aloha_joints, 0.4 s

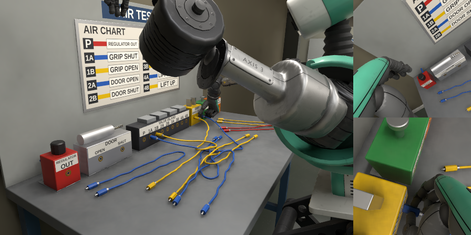R joints 106 55 -111 64 -99 61 -59, 670 -453 35, 45 37 -81, -5 -90 -44, 2, tips 18 34 106, 18 58 109, 7 46 62, -10 43 56, -22 41 51. L joints 132 46 -61 86 84 -115 38, 470 239 487, 0 0 -100, -100 0 0, 96, tips 15 12 123, 21 -106 124, 4 -106 125, -13 -107 122, -28 -104 102. Torso joints 199. Base. Camera 39 727 404, 54 -80 -27, -83 -56 0
[2.304, 0.800, -1.063, 1.495, 1.466, -2.006, 0.655, 1.00, 0.015, 0.012, 0.123, 0.021, -0.106, 0.124, 0.004, -0.106, 0.125, -0.013, -0.107, 0.122, -0.028, -0.104, 0.102, 1.857, 0.954, -1.935, 1.122, -1.723, 1.066, -1.024, 0.02, 0.018, 0.034, 0.106, 0.018, 0.058, 0.109, 0.007, 0.046, 0.062, -0.010, 0.043, 0.056, -0.022, 0.041, 0.051, 0.199, 0.000, 0.000, 0.000]

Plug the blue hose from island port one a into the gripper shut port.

[2.305, 0.801, -1.062, 1.497, 1.467, -2.007, 0.656, 1.00, 0.015, 0.012, 0.123, 0.021, -0.106, 0.124, 0.004, -0.106, 0.125, -0.013, -0.107, 0.122, -0.028, -0.104, 0.102, 1.914, 1.033, -1.933, 1.232, -1.748, 1.121, -1.007, 0.08, 0.018, 0.029, 0.107, 0.018, 0.063, 0.108, 0.007, 0.045, 0.063, -0.010, 0.043, 0.056, -0.021, 0.041, 0.052, 0.199, 0.000, 0.000, 0.000]
